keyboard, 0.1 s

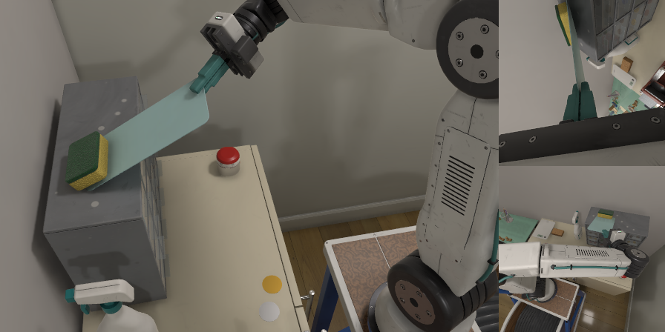R -87 474 615, -59 42 -69, 50 86 9, 1. Camera 903, 0 74 68, 100 0 0

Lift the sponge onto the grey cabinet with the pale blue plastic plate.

> d9 r2 w1 l1 x1
